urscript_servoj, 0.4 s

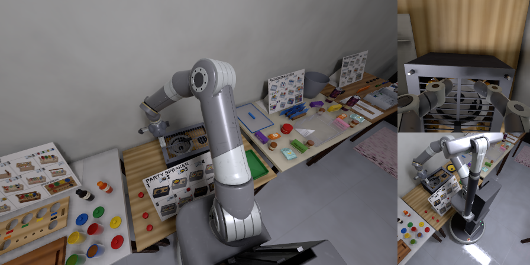R joints 9 41 36 100 -46 56 23, 590 176 216, 0 0 -100, 100 5 0, 34, tips 0 -30 176, 30 124 157, 0 27 178, -30 124 157. Torso joints 815. Base. Camera 13 132 940, 61 -21 -77, -32 -95 0
servoj([0.1496, 0.7232, 0.6213, 1.7533, -0.7991, 0.9844, 0.4038])
rq_move(199)
set_thumb([0.000, -0.030, 0.176])
set_index([0.030, 0.124, 0.157])
set_middle([0.000, 0.027, 0.178])
set_ring([-0.030, 0.124, 0.157])
set_torso([0.815])
set_base([0.000, 0.000, 0.0000])

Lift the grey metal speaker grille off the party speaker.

servoj([0.3392, 0.6889, 0.6188, 1.8138, -0.7834, 0.9474, 0.2440])
set_index([0.030, 0.124, 0.158])
set_ring([-0.030, 0.125, 0.158])
